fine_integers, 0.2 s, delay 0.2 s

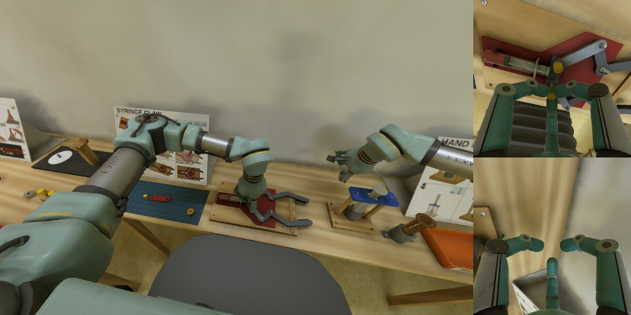R 572 -324 120, 44 -8 -89, 80 -42 43, 29, tips 0 -22 133, 19 11 132, -19 11 133. L 404 16 63, 0 0 -100, 72 -69 0, 9, tips 0 12 131, 12 -7 132, -10 -6 131. Base. Camera 107 12 582, 70 12 -71, 17 -98 0
57205,-32408,11979,23602,14800,4873,2874,0,-2246,13283,1937,1094,13235,-1943,1114,13262,40392,1623,6268,-28921,-12268,-29,864,0,1155,13135,1167,-672,13168,-1021,-620,13150,0,0,0

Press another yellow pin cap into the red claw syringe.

57213,-32404,11972,23593,14800,4862,2914,0,-2311,13207,1944,1106,13228,-1889,1140,13229,40529,1638,4193,-28918,-12265,-24,0,0,-448,11930,-1087,696,10935,1166,624,11046,-1,-3,1
